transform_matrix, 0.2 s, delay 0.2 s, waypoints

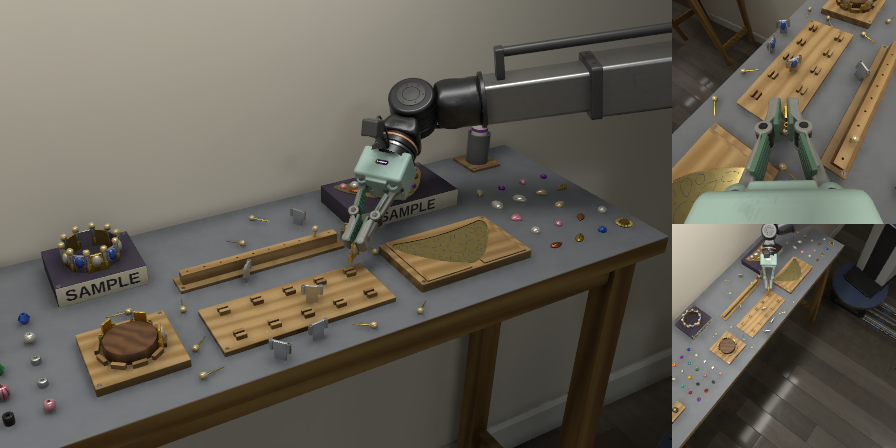R 843 -90 916, 58 63 -51, 73 -68 -1, 6. Base. Camera 1119 754 1447, -24 -83 -50, -96 28 0
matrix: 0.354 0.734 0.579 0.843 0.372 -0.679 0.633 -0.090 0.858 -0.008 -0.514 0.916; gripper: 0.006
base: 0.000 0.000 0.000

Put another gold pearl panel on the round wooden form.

matrix: 0.526 0.544 0.654 0.952 0.316 -0.839 0.443 -0.043 0.790 -0.026 -0.613 0.940; gripper: 0.000
base: 0.000 0.000 0.001
